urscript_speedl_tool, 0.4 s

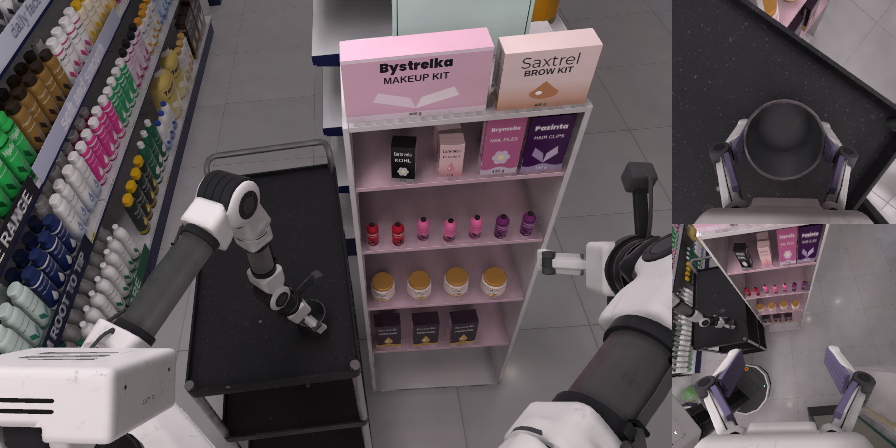R 253 549 382, 0 76 65, 100 4 -5, 96. L -186 1216 713, 30 93 22, 59 0 -81, 80. Camera 2107, -8 76 64, 99 10 0

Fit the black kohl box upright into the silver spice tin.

speedl(in_tool([-0.002, 0.003, -0.001, 0.00, 0.00, 0.00]), a=5) # right
rq_move(0) # right
speedl(in_tool([-0.002, 0.183, -0.003, 0.00, 0.00, 0.00]), a=5) # left
rq_move(70) # left
